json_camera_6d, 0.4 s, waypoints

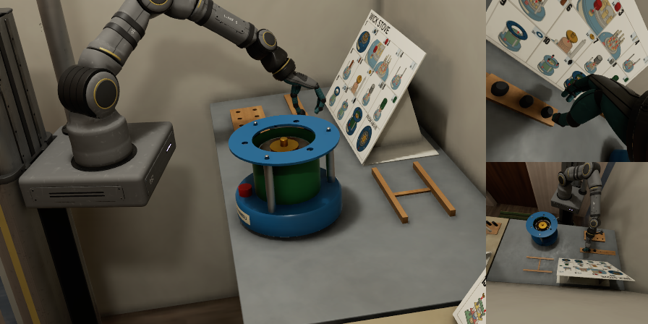R 172 -141 1646, 11 88 46, 99 -3 -17, 35, tips 13 15 104, 20 63 105, 5 63 105. Base. Camera 734, -10 -88 -46
{"arm": {"position": [0.172, -0.141, 1.646], "rotation": [0.130, -0.473, 0.871, 0.986, -0.034, -0.165], "gripper": 0.035, "thumb": [0.013, 0.015, 0.104], "index": [0.020, 0.063, 0.105], "middle": [0.005, 0.063, 0.105]}, "base": [0.000, 0.000, 0.000]}

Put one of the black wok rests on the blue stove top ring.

{"arm": {"position": [0.176, -0.105, 1.665], "rotation": [0.130, -0.473, 0.871, 0.986, -0.034, -0.165], "gripper": 0.036, "thumb": [0.013, 0.017, 0.104], "index": [0.020, 0.062, 0.105], "middle": [0.005, 0.061, 0.105]}, "base": [0.000, 0.000, 0.000]}
